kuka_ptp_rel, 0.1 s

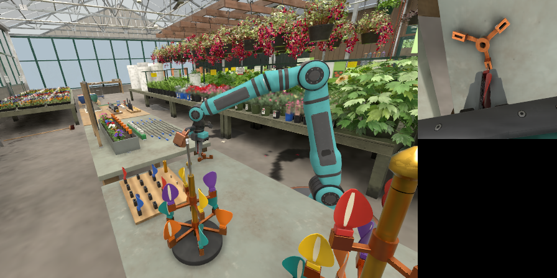R joints 68 9 103 -2 64 -64, 311 -631 68, 0 -6 -100, 6 100 -6, 9. Base. Camera 1072 18 509, -75 -56 -35, -58 81 -5

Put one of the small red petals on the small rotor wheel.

PTP_REL {A1 0.02, A2 0.07, A3 0.44, A4 -0.01, A5 -0.52, A6 0.00}
GRIP(0.0)
